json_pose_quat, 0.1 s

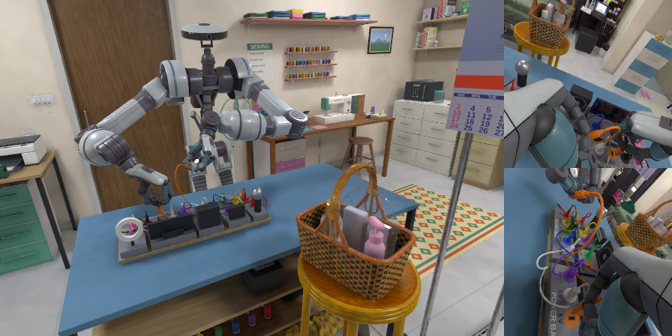R 657 -428 99, 6 -3 -100, 50 86 0, 0, tips 24 46 133, 28 67 136, 8 55 84. L 594 -287 192, 13 -79 -60, -92 -32 22, 0, tips 24 -45 133, 27 -70 136, 9 -56 78. Base. Camera 1637 -511 576, -84 40 -35, 45 89 -4
{"right": {"position": [0.657, -0.428, 0.099], "rotation": [0.033, 0.260, 0.965, -0.007], "gripper": 0.000, "thumb": [0.024, 0.046, 0.133], "index": [0.028, 0.067, 0.136], "middle": [0.008, 0.055, 0.084]}, "left": {"position": [0.594, -0.287, 0.192], "rotation": [0.333, 0.755, -0.481, 0.297], "gripper": 0.000, "thumb": [0.024, -0.045, 0.133], "index": [0.027, -0.070, 0.136], "middle": [0.009, -0.056, 0.078]}, "base": [0.000, 0.000, 0.000]}

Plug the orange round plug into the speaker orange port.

{"right": {"position": [0.659, -0.428, 0.098], "rotation": [0.040, 0.243, 0.969, -0.002], "thumb": [0.024, 0.050, 0.131], "index": [0.028, 0.062, 0.133], "middle": [0.008, 0.055, 0.085]}, "left": {"thumb": [0.025, -0.051, 0.131], "index": [0.028, -0.063, 0.132]}}
